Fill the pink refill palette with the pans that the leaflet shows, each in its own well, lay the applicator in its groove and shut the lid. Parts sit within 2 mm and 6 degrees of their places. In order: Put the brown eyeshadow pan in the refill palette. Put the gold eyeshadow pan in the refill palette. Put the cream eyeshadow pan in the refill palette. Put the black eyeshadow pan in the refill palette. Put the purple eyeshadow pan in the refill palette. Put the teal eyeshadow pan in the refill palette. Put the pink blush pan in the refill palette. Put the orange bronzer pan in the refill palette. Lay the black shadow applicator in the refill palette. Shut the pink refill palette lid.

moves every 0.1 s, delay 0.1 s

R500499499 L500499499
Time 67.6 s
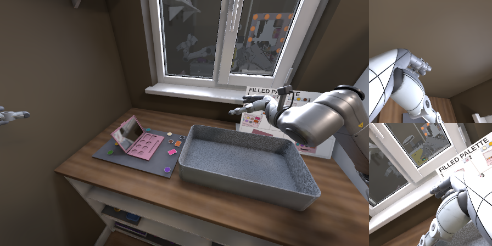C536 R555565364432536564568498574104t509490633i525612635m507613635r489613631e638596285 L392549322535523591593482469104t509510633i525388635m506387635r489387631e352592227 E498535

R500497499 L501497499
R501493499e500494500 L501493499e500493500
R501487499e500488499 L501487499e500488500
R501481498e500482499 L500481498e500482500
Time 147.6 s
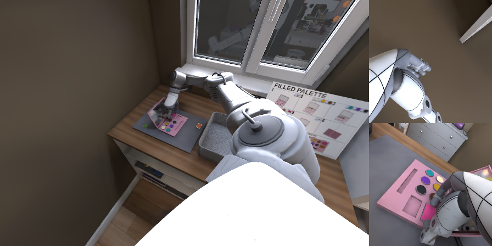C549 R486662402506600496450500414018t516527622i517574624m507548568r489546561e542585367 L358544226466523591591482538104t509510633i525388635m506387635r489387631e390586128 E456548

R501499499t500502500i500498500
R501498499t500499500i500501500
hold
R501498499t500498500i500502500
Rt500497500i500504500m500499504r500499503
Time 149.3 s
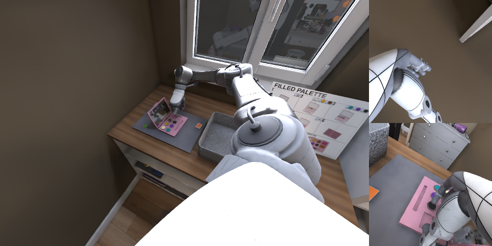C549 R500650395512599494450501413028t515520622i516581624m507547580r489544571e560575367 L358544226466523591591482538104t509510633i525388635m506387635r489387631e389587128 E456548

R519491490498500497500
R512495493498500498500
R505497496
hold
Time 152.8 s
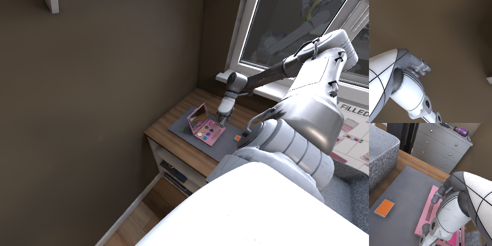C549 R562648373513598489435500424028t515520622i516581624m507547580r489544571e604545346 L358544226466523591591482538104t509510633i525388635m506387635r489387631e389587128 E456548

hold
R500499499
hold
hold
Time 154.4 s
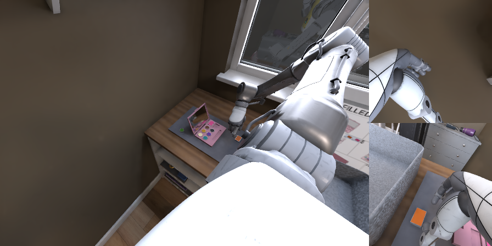C549 R579656360520596482435500424025t515522622i517580624m507547580r489544571e607545343 L357544226466523591591482538104t509510633i525388635m506387635r489387631e389587128 E456548

hold
hold
hold
R501502499
R501505498
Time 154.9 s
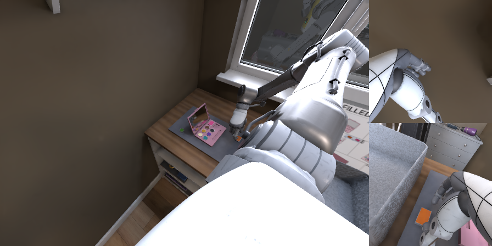C549 R579658360521596482435500424025t515522622i517580624m507547580r489544571e607545344 L357544226466523591591482538104t509510633i525388635m506387635r489387631e389587128 E456548

R502510497
R502512496
R502511496500499500500
R502506497
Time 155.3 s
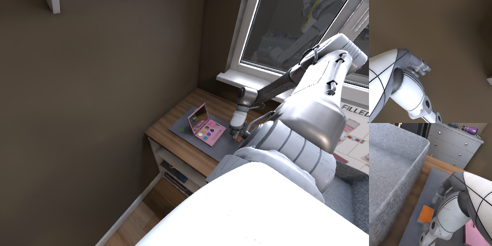C549 R580662359521596482435500424025t515522622i517580624m507547580r489544571e607549344 L357544226466523591591482538104t509510633i525388635m506387635r489387631e389587128 E456548

R501502498
hold
hold
Rt500501500i500498500
Rt501504500i501495500
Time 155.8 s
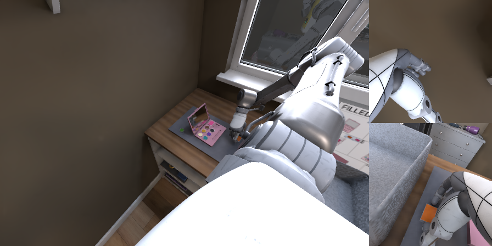C549 R580663359521596482435500424024t515522622i517578624m507547580r489544571e607550344 L357544226466523591591482538104t509510633i525388635m506387635r489387631e389587128 E456548

Rt501505500i501495500
Rt501505500i501495500
Rt501505500i500495500
R501500499t500500499i500499500
Rt500503499i500497499
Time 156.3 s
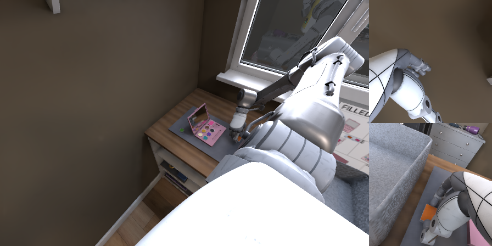C549 R580663359521596482435500424018t516526622i517574624m507547580r489544571e607549344 L357544226466523591591482538104t509510633i525388635m506387635r489387631e389587128 E456548

Rt501505498i501495498m500500497r500500497
hold
Rm500500496r500500497
Rt500506499m500500497r500500497
Rt501507499i501494498m500500497r500500497
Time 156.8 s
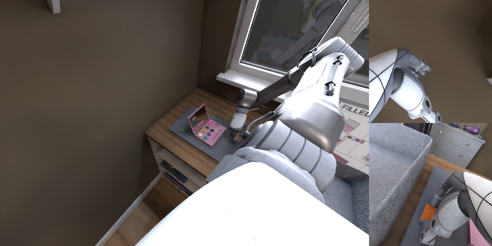C549 R580663359521596482435500424017t516527622i518574623m507547576r489544568e607550344 L357544226466523591591482538104t509510633i525388635m506387635r489387631e389587128 E456548

Rt501508499i501493498m500500497r500500497
R500499499
R500496499t501508498m500500497r500501497
R499492500t501507498m500500497r500501497
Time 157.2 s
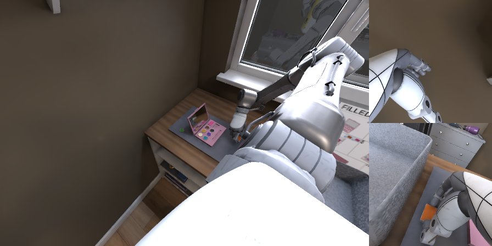C549 R580663359521596482435500424017t516527623i518574624m507547572r489544564e607549344 L357544226466523591591482538104t509510633i525388635m506387635r489387631e389587128 E456548

R494487504t500504499i500496499m500501497
R487484509t500503499m500501499r500501500
R478487516t500503499m500500501
R469491522t500503499m500500502r500500502
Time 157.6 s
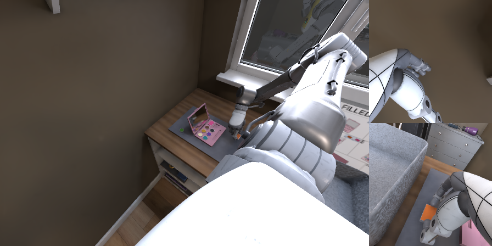C549 R576658362521596482435500424018t516527622i517574624m507548569r489545562e606548345 L357544226466523591591482538104t509510633i525388635m506387635r489387631e389587128 E456548

R463493527500499500500m500500502
R460493530
R463494528
R468496524
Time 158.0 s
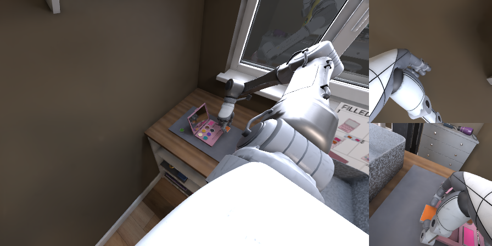C549 R561655373521596482436500423018t516527622i517573624m507548572r489545564e599557351 L357544226466523591591482538104t509510633i525388635m506387635r489387631e389587128 E456548

R476503517t500504499
R484509510t500504499
R493510504t500504499
R498508500t500504499
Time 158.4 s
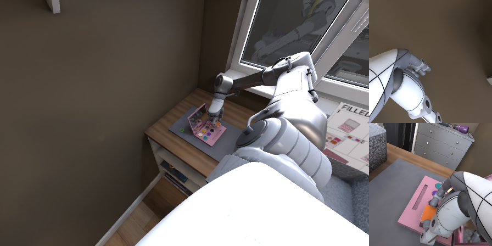C549 R552657380521596482436500423018t516527622i517574624m507548572r489545564e594564354 L358544226466523591591482538104t509510633i525388635m506387635r489387631e389587128 E456548

R501504499
hold
hold
hold
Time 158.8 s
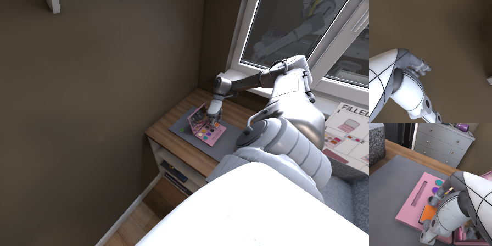C549 R552659380521596482436500423018t516527622i517574624m507548572r489545564e594565354 L358544226466523591591482538104t509510633i525388635m506387635r489387631e389587128 E456548

hold
R501500499
R501501498
R501501498
R500502499
R500503499
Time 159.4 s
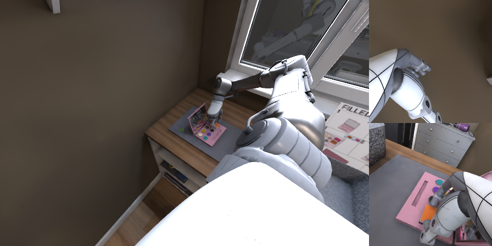C549 R552660380521596482436500423018t516527622i517574624m507548572r489545564e594565354 L358544226466523591591482538104t509510633i525388635m506387635r489387631e389587128 E456548

R500504499
R501504499
R501503499
Rt500504499
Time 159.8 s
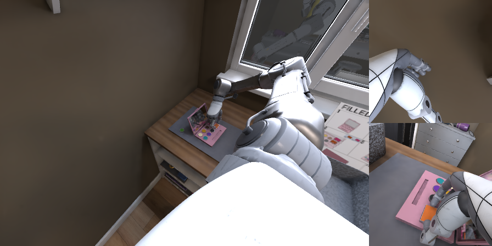C549 R552662380521596482436500423018t516526622i517573624m507548572r489545564e593567354 L358544226466523591591482538104t509510633i525388635m506387635r489387631e389587128 E456548

Rt500504499
Rt500504499
Rt500503499i501498499
R500498499t500501500i500499500
R500497499t500499500i500501500
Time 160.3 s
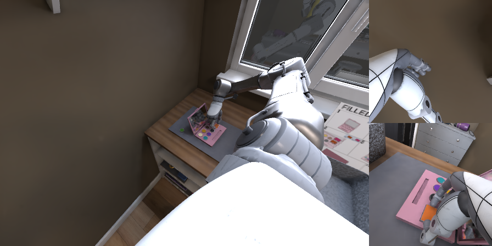C549 R552662380521596482436500423018t516526622i518573624m507548572r489545564e593567354 L358544226466523591591482538104t509510633i525388635m506387635r489387631e389587128 E456548

hold
Rt500498500
Rt499496500i499504500m500499503r500499503
Rt499498500m500499506r500499505
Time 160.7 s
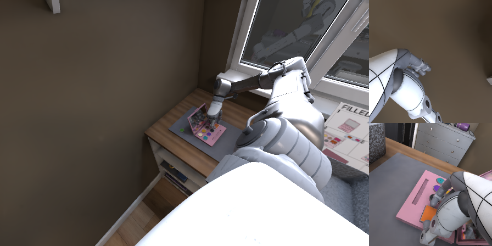C549 R552661380521596482436500423020t515525622i517574624m507548572r489545564e594566354 L358544226466523591591482538104t509510633i525388635m506387635r489387631e389587128 E456548

Rm500500506r500499505
Ri500501500m500500505r500499504
R501498499t500502500i500498500r500499503
R500494500500501500500t501505500i501495500r500500502
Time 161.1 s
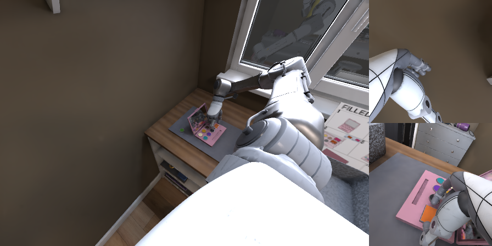C549 R552661380521596482436500423023t515523622i517578624m507547579r489543570e594566354 L358544226466523591591482538104t509510633i525388635m506387635r489387631e389587128 E456548

R499489501500502500500t501505500i501495500
R497481505499504500500t501505500i501495500
R495473509499507500500t500501500i500499500
R492465515498511500500t500504499i500496499m500500499r500500499
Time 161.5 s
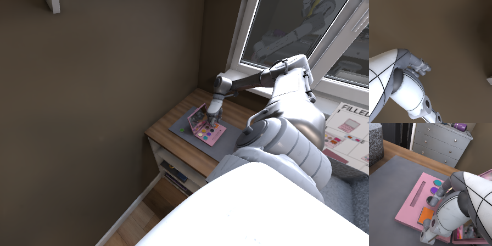C549 R551656382520596481433499426014t516529622i518572624m507547580r489543571e594563354 L358544226466523591591482538104t509510633i525388635m506387635r489387631e389587128 E456548

R489459520498514500500t500501500i500498500m500500501r501500500
R487457524498517500500t500502500i500498500m500500501r501500500
R486458527498518500500t500504499i500496499m500500499r500500499
R483462531498518500500t500501500i500500501m499500500r499500500
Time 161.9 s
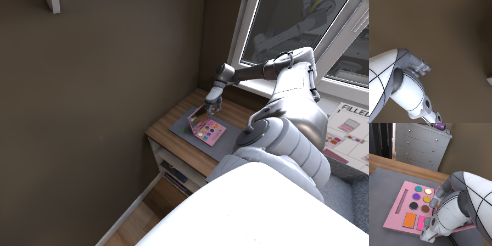C549 R546639391515595474418498443011t516531622i518570624m507547580r490543571e593558355 L358544226466523591591482538104t509510633i525388635m506387635r489387631e389587128 E456548

R480468533498518499500i500501500
R479483533497518498500
R480500530497518497500
R484522521496517497500
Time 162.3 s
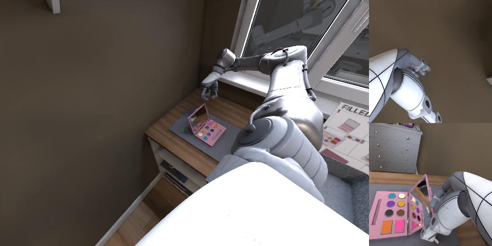C549 R537628405509594467406497466010t517532622i518570623m506547580r489543571e585562360 L358544226466523591591482538104t509510633i525388635m506387635r489387631e389587128 E456548

R490538512495517497500
R495548503495516498500
R498549497495514498500
R500544494496511499500
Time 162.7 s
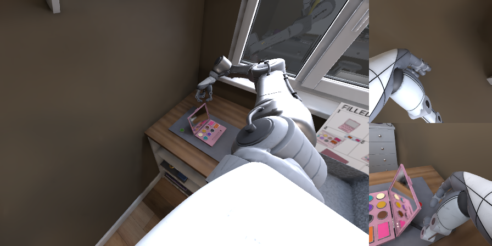C549 R533646409503590456400499493010t517532622i518570623m506547580r489543571e580575360 L358544226466523591591482538104t509510633i525388635m506387635r489387631e389587128 E456548

R500536493497508499500
R500524494499505499500
R500513495500502500500e499504499
R501505496
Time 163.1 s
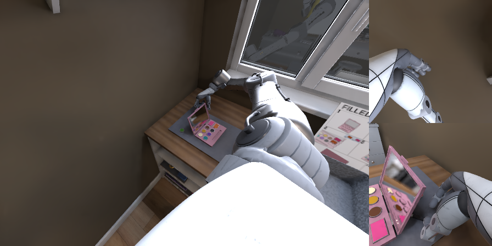C549 R532658407500588453400500501010t517532622i518570623m506547580r489543571e579581359 L358544226466523591591482538104t509510633i525388635m506387635r489387631e389587128 E456548

hold
hold
hold
R500502498
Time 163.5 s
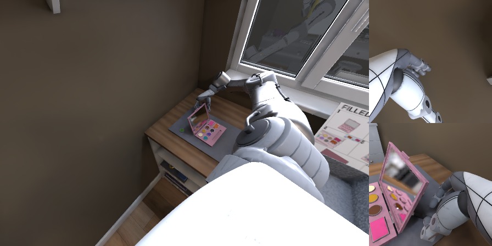C549 R533658407499588453400500501010t517532622i518570623m506547580r489543571e579581359 L358544226466523591591482538104t509510633i525388635m506387635r489387631e389587128 E456548

R499506497
R499511496500499500500
R499513495500498500500
R499511495
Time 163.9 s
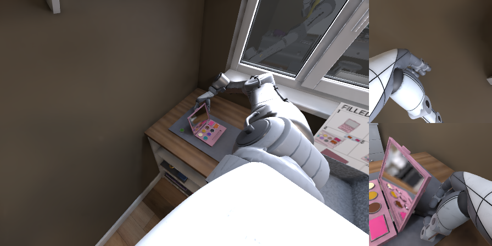C549 R532663406500588453400500499010t517532622i518570623m506547580r489543571e578584359 L358544226466523591591482538104t509510633i525388635m506387635r489387631e389587128 E456548

R500507495
R501503497
hold
hold
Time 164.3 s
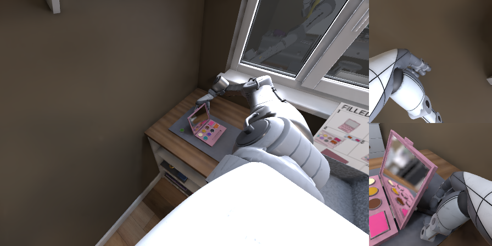C549 R532665405500588453400500499010t517532622i518570623m506547580r489543571e578585359 L358544226466523591591482538104t509510633i525388635m506387635r489387631e389587128 E456548

hold
Rt500503500i500497500
Rt500504500i500496500
Rt500504500i500495500
Rt501504500i501495500
Rt501504500i501495500
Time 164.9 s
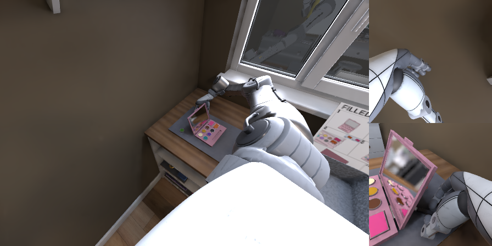C549 R532665405500588453400500499003t517536622i519565624m506546580r489543571e578585359 L358544226466523591591482538104t509510633i525388635m506387635r489387631e389587128 E456548

Rt501504500i501495500
Rt501504500i500495500
Rt501504500i500495500
Rt500501500i500498499
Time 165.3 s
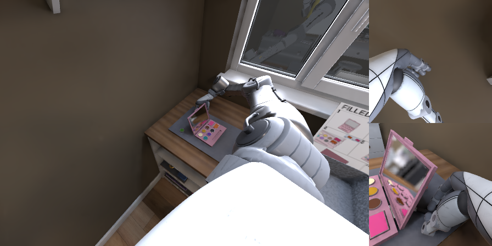C549 R532665405500588453400500499000t518540622i519561625m506546580r489543571e578585359 L358544226466523591591482538104t509510633i525388635m506387635r489387631e389587128 E456548

Rt500503498i501496497m500501499r500500499
Rt500506497i501493495m501500496r500500497
Rt500504499i500496498
Rt500502499i500498499m500500497r500500497
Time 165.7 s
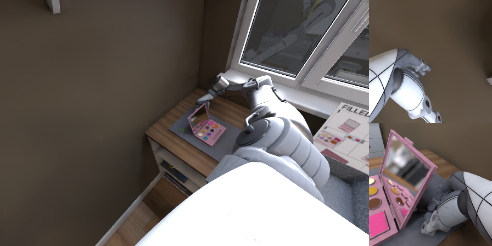C549 R532665405500588453400500499000t518540622i519560623m507546576r489544568e578585359 L358544226466523591591482538104t509510633i525388635m506387635r489387631e389587128 E456548

Rm500500497r500500497
Rm500500497r500500497
Rt500503499m500501497r500501498
hold
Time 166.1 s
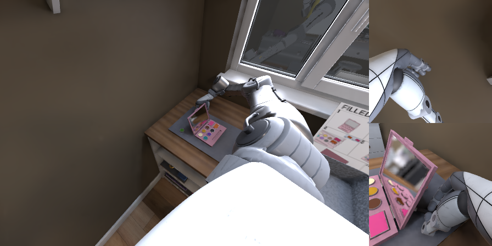C549 R532665405500588453400500499000t518540622i519560623m507547573r489544565e578585359 L358544226466523591591482538104t509510633i525388635m506387635r489387631e389587128 E456548

R500497499
R500494499
R499487500
R497480502501501500500
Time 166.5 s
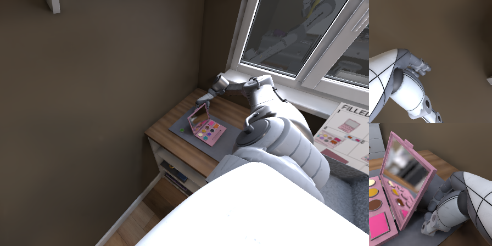C549 R532663405500588453400500499000t518540622i519560623m507548572r489544565e579583359 L358544226466523591591482538104t509510633i525388635m506387635r489387631e389587128 E456548

R495473503501503500500
R494466506501504501500
R493461507500505501500
R492459508500505501500
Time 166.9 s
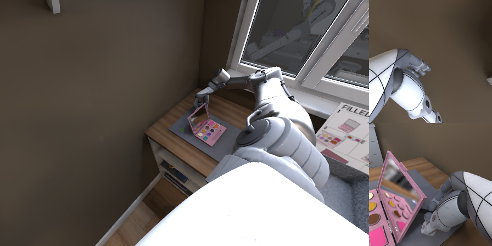C549 R529647408497589454400499505000t518540622i519560623m507548572r489544565e583574359 L358544226466523591591482538104t509510633i525388635m506387635r489387631e389587128 E456548

R492458508501506502500
R492458508501507502500
R495458505501508501500
R497458502500509500500
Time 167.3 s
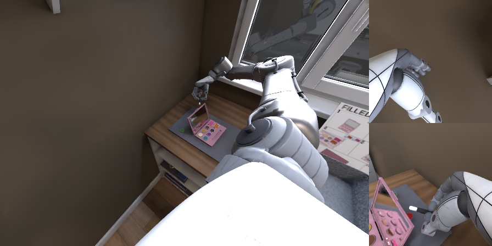C549 R526632411492590456401498514000t518540622i519560623m507548572r489544565e587564358 L358544226466523591591482538104t509510633i525388635m506387635r489387631e389587128 E456548

R504466494499511500500
R514482483498512500500t500504499r500501499
R521498473497512500500t500505499i501497499m500500499r500501498
R523511469497511500500t500505498i501496498m500500498r500501498
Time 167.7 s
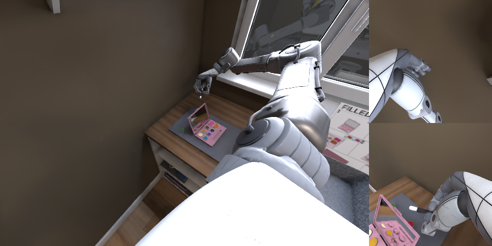C549 R530624406485589456405499530000t518541622i519561623m507548572r489545564e598551351 L358544226466523591591482538104t509510633i525388635m506387635r489387631e389587128 E456548

R521519467498510500500t500506498i501495498m500501497r500501497
R519522467499509500500t499504498
R517523467499508500500t499502499i500498499m500500499r500500499
R516523468499508500500t499502499m500499501r500499501
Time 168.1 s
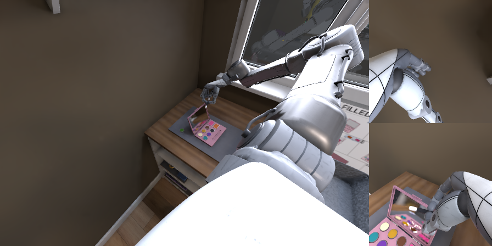C549 R538633392480588456410500543000t518541622i519560623m507549569r489546561e606541344 L357544226466523591591482538104t509510633i525388635m506387635r489387631e389587128 E456548

R516524468500508500500t499502499m500499502r500499502
R516524467501508500500i500498499m500500502r500499502
R515524467501508500500m500500502
R514524467501508500500r500500501
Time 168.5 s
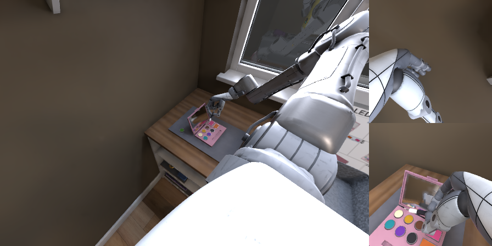C549 R544643379474588460416500554000t518541621i519560623m507548571r489545563e607534340 L357544226466523591591482538104t509510633i525388635m506387635r489387631e389587128 E456548

R513525468501508500500
R512526470501507499500
R509524475500506499500
R506521481500504499500t500502500i501497499
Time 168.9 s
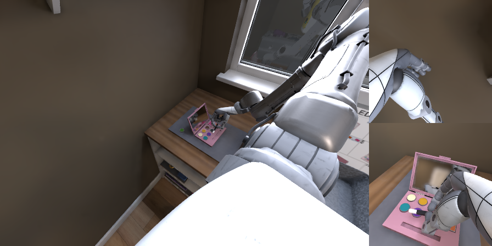C549 R549654367470588463422500562000t518541621i519560623m507548572r489545564e608535339 L357544226466523591591482538104t509510633i525388635m506387635r489387631e389587128 E456548

R504517488i501498499
R502512495501501500500
R500506499
hold
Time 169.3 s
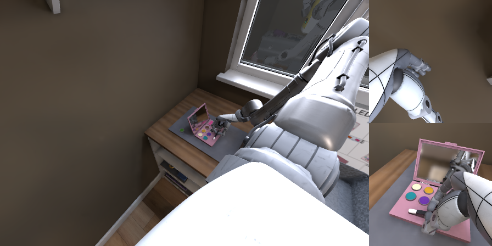C549 R549660364469588464423500564000t518541622i520560623m507548572r489545564e609539339 L357544226466523591591482538104t509510633i525388635m506387635r489387631e389587128 E456548

hold
hold
R501499499500505500500
R502500499500510500500i500498500
R502500498500509500500
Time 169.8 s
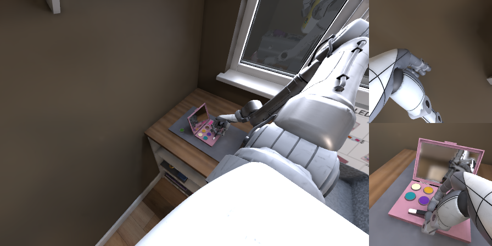C549 R549660364468588466426500568000t518541622i520560623m507548572r489545564e609538339 L357544226466523591591482538104t509510633i525388635m506387635r489387631e389587128 E456548

R502501498500506499500
R501502499500503499500t500503499i500497499
R500503499
R501503499
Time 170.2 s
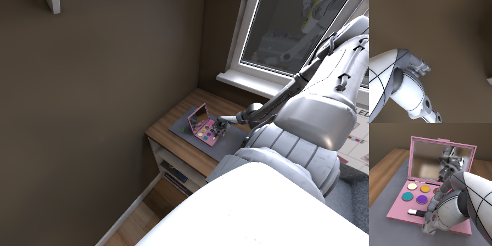C549 R550661364466588468432500573000t518541622i519560624m507548572r489545564e609538339 L357544226466523591591482538104t509510633i525388635m506387635r489387631e389587128 E456548

R501503499
hold
hold
hold
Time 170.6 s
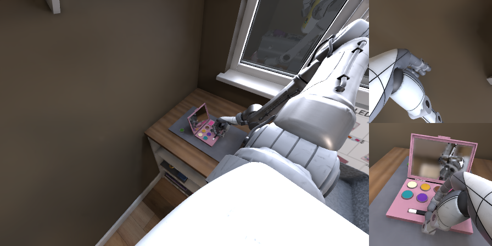C549 R550662364466588468432500573000t518541622i519560624m507548572r489545564e610539339 L357544226466523591591482538104t509510633i525388635m506387635r489387631e389587128 E456548

Rt500502499i500498499
Rt500500499i501500500
Rt500499500i500501500
hold
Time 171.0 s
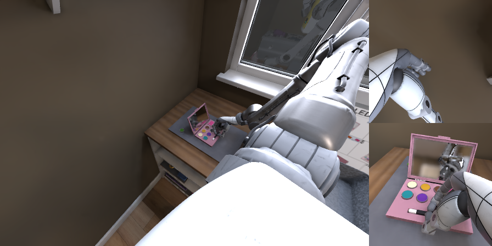C549 R550662364466588468432500573000t518541621i520560624m507548572r489545564e610539339 L357544226466523591591482538104t509510633i525388635m506387635r489387631e389587128 E456548

Rt499498501i499503500m500500501r500500501
Rt499494501i499506500m500499503r500499504
Rt499493500i499507500m500499506r500499505
Rm500500506r500499505
